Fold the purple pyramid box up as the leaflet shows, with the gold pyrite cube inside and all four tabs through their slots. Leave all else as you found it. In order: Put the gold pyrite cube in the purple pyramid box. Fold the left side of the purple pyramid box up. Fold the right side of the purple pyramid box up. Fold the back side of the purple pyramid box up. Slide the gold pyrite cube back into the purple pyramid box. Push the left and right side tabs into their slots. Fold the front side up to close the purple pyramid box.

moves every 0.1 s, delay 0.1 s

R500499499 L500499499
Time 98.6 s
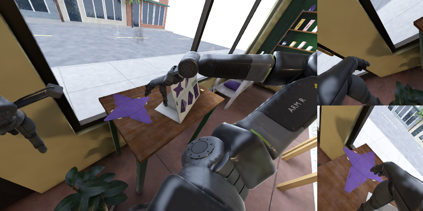C540 R507578350500600500418500557096t515488623i521606624m504606625r487607622l472604602e596515303 L416583292500600500582500443096t515512623i521394624m504394625r487393622l472396602e401571216 E444535

R500497499 L500497499
R500492498e504500502 L501492498e504498502
R501486498e506497504 L501486498e508495501
R501481498501500501500e507492506 L501480499501500501500e510489500
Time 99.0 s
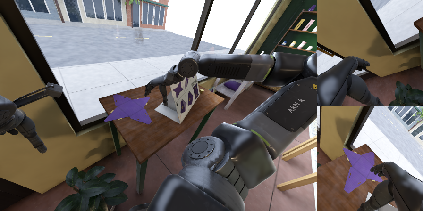C540 R506578350500600500418500557096t515488623i521606624m504606625r487607622l472604602e596517304 L416583292500600500582500443096t515512623i521394624m504394625r487393622l472396602e401572217 E444535

R501477498e506488507 L501477498e510485499
R501473498e505486507 L500473498e510482500
R500473499e504485507 L500473499e510480500
R499475499e503484507 L500476499e509480499
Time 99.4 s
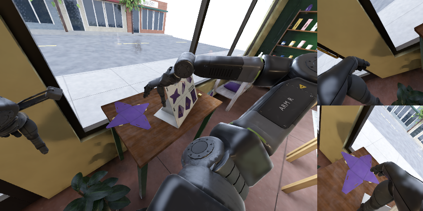C538 R501578354499600500418499557096t515488623i521606624m504606625r487607622l472604602e593523310 L411583295499600501582501443096t515512623i521394624m504394625r487393622l472396602e400576220 E444535

R499477499e502483506 L500478499e508480498
R499478499e502483505 L499479499e507481498
R500478499e502484505 L499479499e507481499
R499477499e502484505 L499478499e507480499
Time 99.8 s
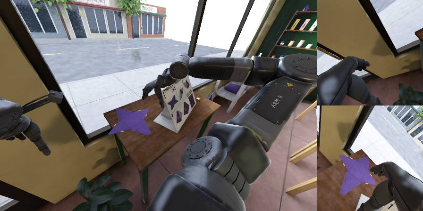C537 R496579357499600500417499556096t515488623i521606624m504606625r487607622l472604602e590526316 L406584298499600500583501444096t515512623i521394624m504394625r487393622l472396602e399578222 E444535

R499477499e501483505 L499477499e507480500
R499480499e501483504 L499480499e507481500
R499480499e501483504 L500481499e506482500
R499478499e501483504 L500479499e506481500
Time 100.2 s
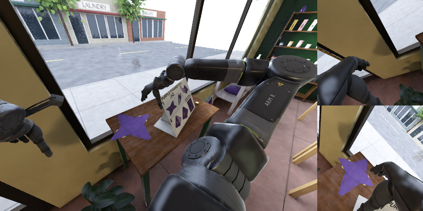C536 R493580359499600500417499556096t515488623i521606624m504606625r487607622l472604602e587529320 L403585300499600500583501444096t515512623i521394624m504394625r487393622l472396602e399580224 E444535

R499477499e501483504 L499478499e506481501
R499478500500500499500e500482503 L499478500e506481501
R499480499e500483503 L499481499500500499500e505483502
R499482499e501485502 L499482499e505485501
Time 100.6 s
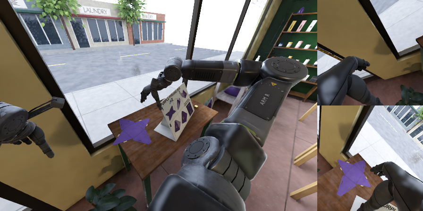C535 R490580361500600500417500556096t515488623i521606624m504606625r487607622l472604602e585531323 L400585302499600500583501443096t515512623i521394624m504394625r487393622l472396602e399581225 E444535

R499481499e501485502 L499482499e505485502
R500481499e501484502 L500482499e505485502
R500480499e501483502 L500482499e506485503
R499482499e500482502 L499483499e506486502
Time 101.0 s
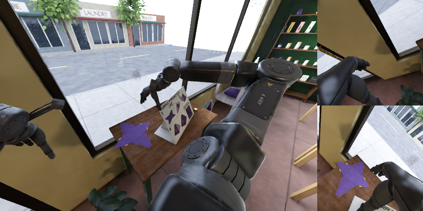C535 R489581362500600500417500556096t515488623i521606624m504606625r487607622l472604602e584533325 L399587303500600500583500444096t515512623i521394624m504394625r487393622l472396602e399583226 E444535

R499488499e500485501 L499487499e506491503
R499494499e500492501 Le506498504
hold
hold
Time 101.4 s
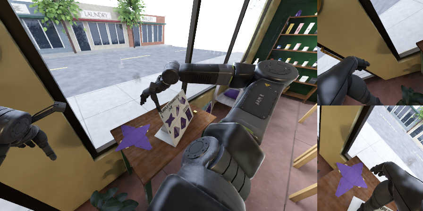C535 R489584362500600500417500556096t515488623i521606624m504606625r487607622l472604602e584533326 L398589303500600500583500444096t515512623i521394624m504394625r487393622l472396602e401586227 E444535

L501498498
R500497498
hold
B500499500
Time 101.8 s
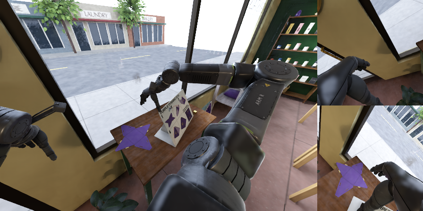C535 R488583362500600500417500556096t515488623i521606624m504606625r487607622l472604602e584533326 L399589303500600500583500444096t515512623i521394624m504394625r487393622l472396602e401586227 E444535

B498495500
B496488499
B494482499
B492476499
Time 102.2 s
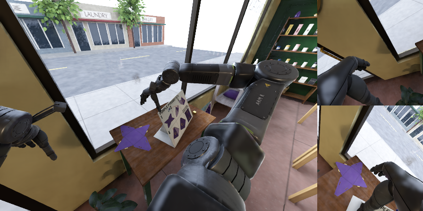C535 R489583362500600500417500556096t515488623i521606624m504606625r487607622l472604602e584533326 L399589304500600501583500444096t515512623i521394624m504394625r487393622l472396602e402586227 E444535

B490470499
B488465498
B486460497
B485456497
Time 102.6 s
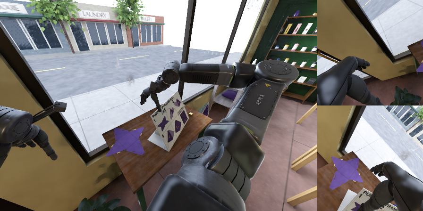C535 R489583362500600500417500556096t515488623i521606624m504606625r487607622l472604602e583533325 L399589304500600500583500444096t515512623i521394624m504394625r487393622l472396602e400586226 E444535

B484453498
B482449498
B481446497
B481443497
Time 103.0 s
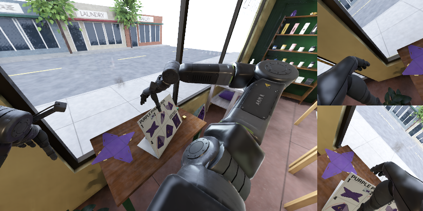C535 R489583362500600500417500556096t515488623i521606624m504606625r487607622l472604602e582533324 L399589304500600500583500444096t515512623i521394624m504394625r487393622l472396602e400586225 E444535

B480442497
B480440497
B480440496
B480441496
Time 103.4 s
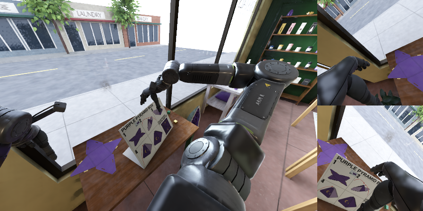C535 R489583362500600500417500556096t515488623i521606624m504606625r487607622l472604602e581533324 L399588303500600500583500444096t515512623i521394624m504394625r487393622l472396602e399586225 E444535

B480442497
B481444498
B481446497
B482448497
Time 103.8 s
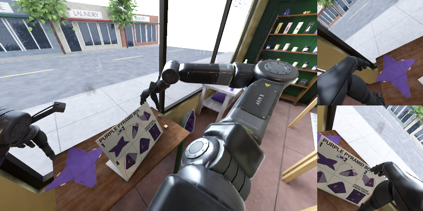C535 R488583362500600500417500556096t515488623i521606624m504606625r487607622l472604602e581533324 L398588303500600500583500444096t515512623i521394624m504394625r487393622l472396602e399586225 E444535

B483452497
B485455498
L499499499 B487461498
B488465498
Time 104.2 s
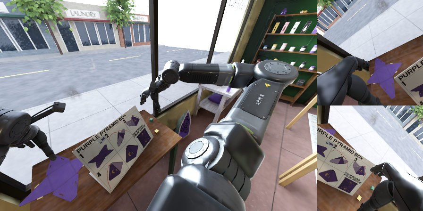C535 R488583362500600500417500556096t515488623i521606624m504606625r487607622l472604602e581533324 L398588303500600500583500444096t515512623i521394624m504394625r487393622l472396602e399586225 E444535

B490470498
B492476499
B494482499
B496488499
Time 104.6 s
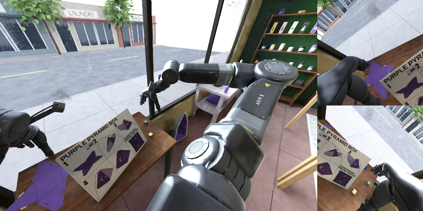C535 R488583361500600500417500556096t515488623i521606624m504606625r487607622l472604602e582533325 L398588303500600500583500444096t515512623i521394624m504394625r487393622l472396602e400586225 E444535

hold
hold
hold
hold
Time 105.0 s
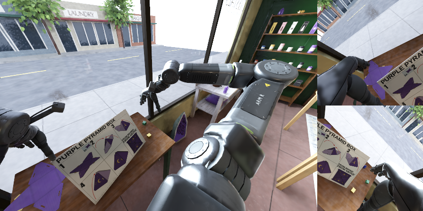C535 R488583361500600500417500556096t515488623i521606624m504606625r487607622l472604602e584533326 L398588303500600500583500444096t515512623i521394624m504394625r487393622l472396602e401586226 E444535

hold
hold
hold
hold
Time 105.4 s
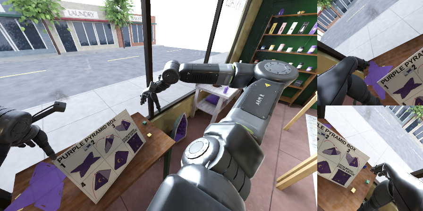C535 R489583362500600500417500556096t515488623i521606624m504606625r487607622l472604602e584533326 L398588303500600500583500444096t515512623i521394624m504394625r487393622l472396602e401586227 E444535

hold
hold
hold
Rm500497500
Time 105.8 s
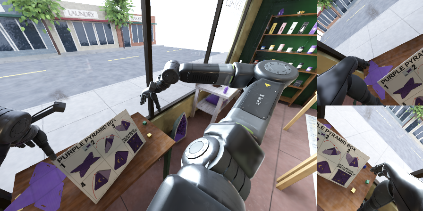C535 R489583362500600500417500556096t515488623i521606624m504606625r487607622l472604602e584533326 L398588303500600500583500444096t515512623i521394624m504394625r487393622l472396602e402586227 E444535

Ri498500500m500480498r500487501l500497502
Ri496500500m501453483r500460494l502476507
Ri495500500m502444459r502439468l506444494
Rm502459454r503448451l507438465
Ri498500500m501483466r502474452l505460454
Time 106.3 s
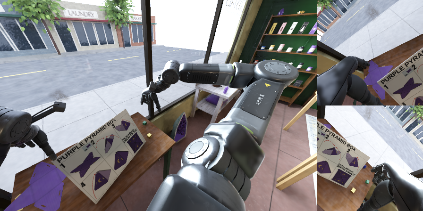C535 R489583362500600500417500556080t515488623i518606624m505560609r487566615l474578609e584533326 L398588303500600500583500444096t515512623i521394624m504394625r487393622l472396602e401586227 E444535

Rr501495473l502489463
Rr500500490l500501487
Rl501500497
Rr500500499l501500498 Lm500503500
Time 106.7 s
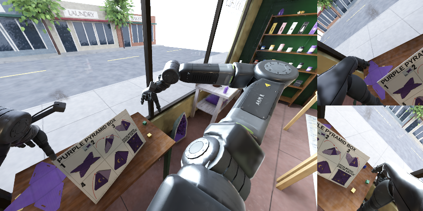C535 R489583362500600500417500556071t515488623i516605624m506543575r490540567l479538562e584533326 L398588303500600500583500444096t515512623i521394624m504394625r487393622l472396602e402586227 E444535

Li498500500m500520498r500513502l500503502
Li496500500m500547483r501546492l502524507
Rl500501499 Li495500500m502556459r502561468l506556494
Lm502541454r502551450l507562465
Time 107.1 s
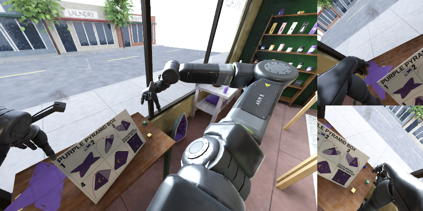C535 R489583362500600500417500556072t515488623i516605624m506543575r490540566l479538560e584533326 L398588303500600500583500444086t515512623i518395624m504428617r488424620l473410608e402586227 E444535

Li498500500m502517466r501521455l504540454
Lr501505474l502511463
Ll501500487
Rt500501500i500499500 Lt500499500i499501500r501501496l501498494
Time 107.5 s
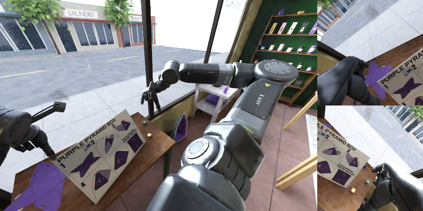C535 R489583362500600500417500556072t515488623i516605624m506543575r490540566l479539560e584533326 L398588303500600500583500444071t515512623i516395624m506457575r490459569l478462563e401586227 E444535

R498509506500501500500t500506502i499494502 L495502487500501500500t500494501i499507501e492501488
R495524516500502500500t500511501i500489501 L489506471500502500500t500488501i500511501r500500499l500499498e480499470
R492534521500503500500t500514501i500485499 L485509461500502500500t500486500i500514499e474498457
R492536521500503500500t500512498i500488496 L484510460500502500500t500487496i500513492e475495453
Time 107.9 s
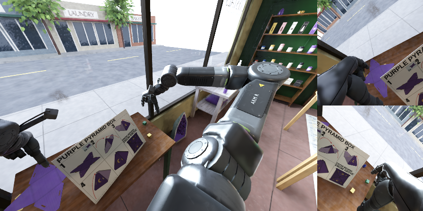C535 R487590367500600500419500558059t515496625i515596626m506543575r490540566l479539560e582535328 L395590296499600500582501442058t515504624i515404625m506457575r490460566l479461560e397586221 E444535

R493536520501503500500t500509493i500490489 L485512461500503499500t500488489i500514485e478493451
R494535519501503500500t500510487i501489484 L487513462500503499500t500488484i501511485e483496452
R495536518501503500500t501510485i501489487 L487514463500502499500t501491487i501505492e490503455
R496537517501503500500t501510488i500497492 L487515463500502500500t500495492i501503496
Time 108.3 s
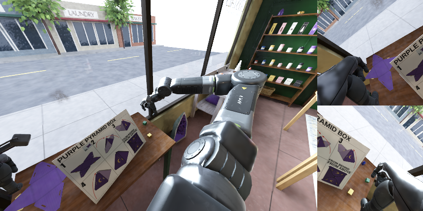C535 R485606376500600500421500562036t516510616i516579612m506543575r490540566l479539560e578542335 L390596280500600501579501439033t516487612i516422610m506457575r490460566l479461560e388584200 E444535

R495536515501504500500i500497498 L487515464500503500500t500496497i500503499
R496537512500504500500t499503498i500498499m501500499 L487517465500503500500t499498500i500503498m500500499
R496537511500503500500i500499500 L487518466500502500500t500499500i500501500
R497537510501503500500 L488519467499502500500
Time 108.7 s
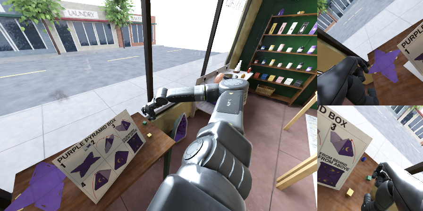C535 R483623382500600499424500565026t516518607i516575607m506543574r490540566l479539560e573552341 L384603265499600501577501436027t516482607i516425608m506457574r490460566l479461560e387589181 E444535

R497537508501503500500t500500499i500500501 L489520468499502499500t501499499
R498537506501503500500 L489522469500502499500
R498537504500503500500i500499500 L489524469500502500500e513507460
R499537502500503500500 L489525470500502500500
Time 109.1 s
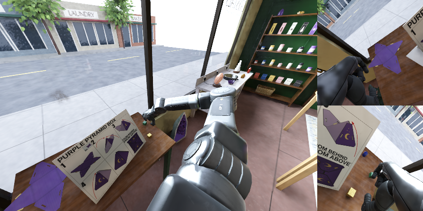C535 R482639386500600500427500569026t516518606i516575608m507543574r490540566l479539560e569562344 L379613252500600500575500434026t516482607i516425608m506457574r490460566l479461560e391591163 E444535

R500539500 L489527470500502500500
R500538500501501500500 L489527471
R500539499 L490529472500502500500
R499539499 L490531472500502500500
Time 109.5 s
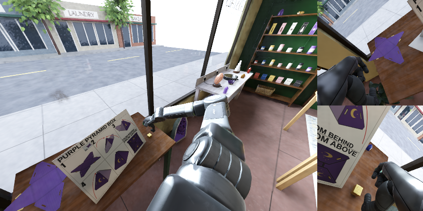C535 R481656387500600500429500570026t516518606i516575608m507543574r490540566l479539560e565572345 L375624240500600500573500432026t517481606i516425608m506457574r490460566l479461560e397592147 E444535

R500535499 L490533473500502500500
R500529500 L490534474
R500521500 L491534476500502500500
R500515499 L491535476
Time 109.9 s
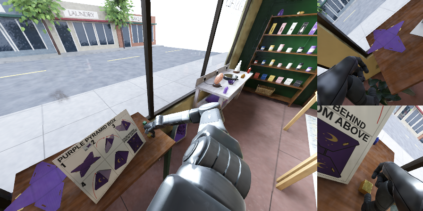C535 R481671387500600500429500570026t516518606i516575608m507543574r490540566l479539560e562582344 L371639229500600500571500430026t517481606i516425608m506457574r490460566l479461560e403589135 E444535

R500507500 L493525483500501500500
L497511492
R500499500
hold
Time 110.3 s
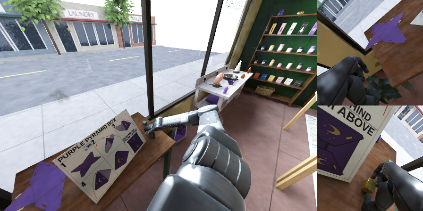C535 R482674387500600500429500570026t516518606i516575608m507543574r490540566l479539560e561585344 L369648223500600500570500429026t517481606i516425608m506457574r490460566l479461560e407588131 E444535

hold
hold
L500499500
R499498499
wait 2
R500499500
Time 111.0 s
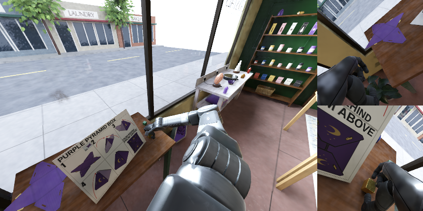C535 R481673387500600500429500570026t516518606i516575608m507543574r490540566l479539560e561585344 L369647223500600500570500429026t517481606i516425608m506457574r490460566l479461560e407588131 E444535

hold
Rt501503500i501496500 Lt500496500i500504500
Rt501509500i501491500 Lt501491500i501510500
R500500500t501511500i501489500 Lt501489500i501511500
Rt501509500i500495500 Lt500499500i500501499r500500499
Rt500503501i500500499 Lt499505500i500499500m500500501r500499500
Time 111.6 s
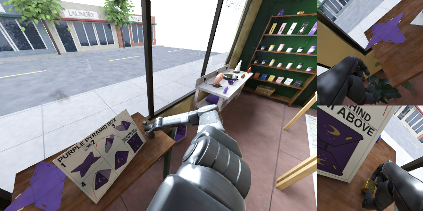C535 R481674387500600500429500570013t517526606i517566608m507543574r490540566l479539560e561585344 L369647223500600500570500429012t517473607i517434608m506457574r490460566l479461560e407588131 E444535

Rt500496499i501498498r500500499l500500499 Lt500503500i501503500
Rt500498498i501494497m500500497r500500497l500500497 Lt500498500
Rt500501498i501492497l501500497
Ri500495499m500500497r500500497 Lt501495500i500501500
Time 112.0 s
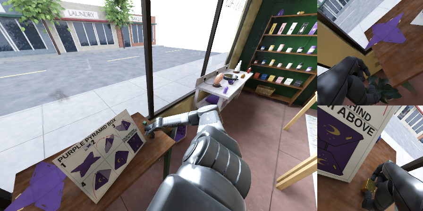C535 R481674387500600500429500570015t517524606i518564606m507543572r490540564l479539558e561585344 L369647223500600500570500429014t517475607i518436608m506457575r490459566l479461560e407588131 E444535

Rt501507498i501493499m500500497r500500497l501501497
Rt500507498m500500497 Lt500496500
Ri501491498m500500497r500500497 Lt500499499i500503499m500500499r500500499l500500499
R500498500m500500497r500501497l500500498 Lt500502500i499500500r500501500l501500500
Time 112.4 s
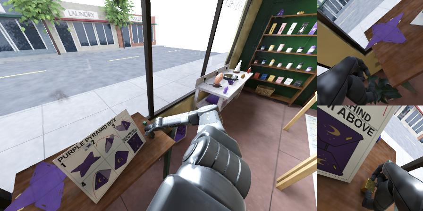C535 R481673387500600500429500570013t518526607i518565608m507543568r490540561l479540555e561585344 L369647223500600500570500429009t518470607i518436608m506457575r490459566l479461560e407588131 E444535

R500491500m500500497l500500498 Lt500501499i500501499l501500500
R500480499 Lt500499500i500499500m500499500l500500501
R502463498500497501500i502491496m500500497r500501498l500501498
R504453494500493500500
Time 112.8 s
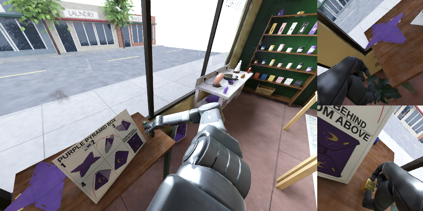C535 R482668386500600500429500570013t517526607i517565609m507543565r490541558l479540553e562582344 L369647223500600499570500429009t517470606i518437607m506457574r490460566l479461560e407588130 E444535

R505450486500488500500
R503454477500484500500t500505497m500501499r499501499l500501499
R499461468500482500500
R494469460499481500500m500502499
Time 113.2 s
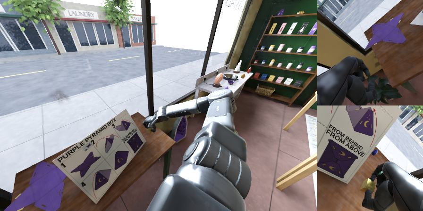C535 R483648380500600501417499555013t517526607i518565609m507544563r490542557l478541551e568565344 L369647223500600500570500429008t517470606i518437608m506456574r490460566l478461560e406588131 E444535

R490477455499481500500r500501499
R486483453499481500500
R482487453499482500500
R480490452500482500500
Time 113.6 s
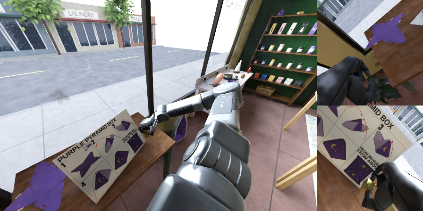C535 R479639361500600501405500530014t518526607i518565609m507545562r490543556l478542551e571557343 L369647223500600500570500429008t517470606i518437608m506456574r490460566l478461560e406588131 E444535

R478493452500482500500
R477495454499481500500
R476496455499482500500
R475496455500482501500
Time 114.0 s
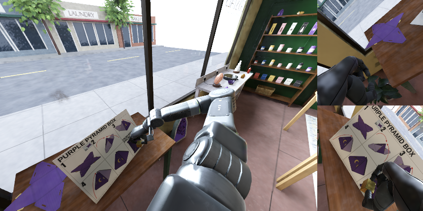C535 R470637341500600500400500504014t518526607i518565609m507546562r490543556l478542551e569563344 L369647223500600500570500429008t517470606i518437608m506456574r490460566l478461560e407588131 E444535

R474497455500482501500e477535506
R474497455499482500500e470536506
R473497456499482500500
R472498456500482500500
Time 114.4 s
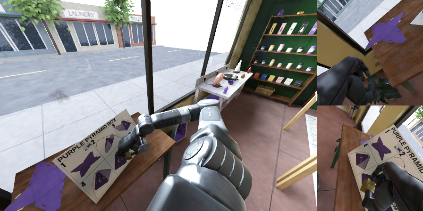C535 R459636322500600500403500477014t518526607i518565609m507546562r490543556l478542551e559578347 L369647223500600500570500429008t517470606i518437608m506456574r490460566l478461560e407588131 E444535

R472499457500482500500
R471499458500482500500
R470498458500482500500
R470498458500482500500
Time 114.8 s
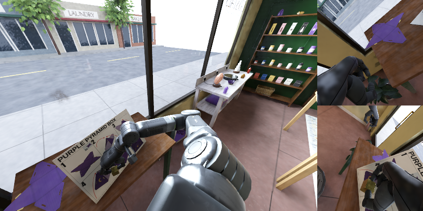C535 R446636303500600500413500452014t518526607i518565609m507546562r490543556l478542551e541594347 L369647223500600500570500429008t517470606i518437608m506456574r490460566l478461560e407588131 E444535

R470498458500482500500
R470499459499482501500
R469499459499482501500
R469499460500482500500
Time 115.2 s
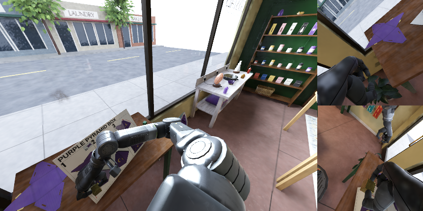C535 R433635285500600500429500430014t518526607i518565609m507546562r490543556l478542551e517603343 L369647223500600500570500429008t517470606i518437608m506456574r490460566l478461560e407588131 E444535

R468498460500482500500
R468498461500482501500
R467498462500482501500
R467499462500482501500
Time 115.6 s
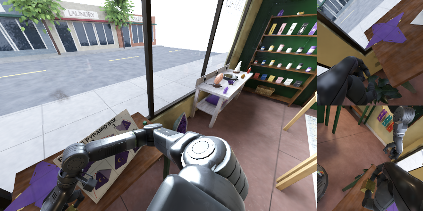C535 R419635268500600500450500413014t518526607i518565609m507546562r490543556l478542551e494605333 L369647223500600500570500429008t517470606i518437608m506456574r490460566l478461560e407588131 E444535

R467498463500482501500
R471498468500485500500
R483498482500492501500
R496498495499497501500
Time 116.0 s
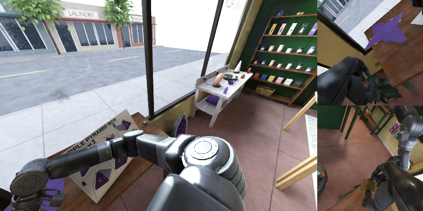C535 R406635254500600500472500404014t518526607i518565609m507546562r490543556l478542551e475602320 L369648224500600500570500429008t517470606i518437608m506456574r490460566l478461560e408588131 E444535

hold
R503499502
hold
hold
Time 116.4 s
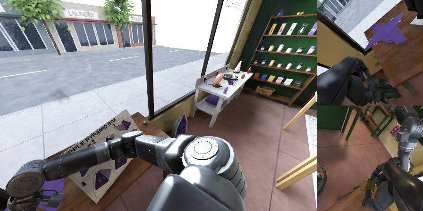C535 R405635253500600499474499404014t518526607i518565609m507546562r490543556l478542551e473602318 L369647224500600500570500429008t517470606i518437608m506456574r490460566l478461560e407588131 E444535

R501499500 L501499499
L502498500
R502499501501500500500
hold
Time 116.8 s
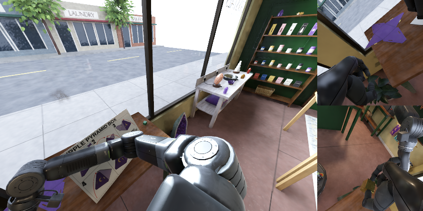C535 R405636254500600500473499404014t518526607i518565609m507546562r490543556l478542551e473602318 L369647224500600500570500429008t517470606i518437608m506456574r490460566l478461560e407588131 E444535

hold
hold
E510504
E532512
E564524
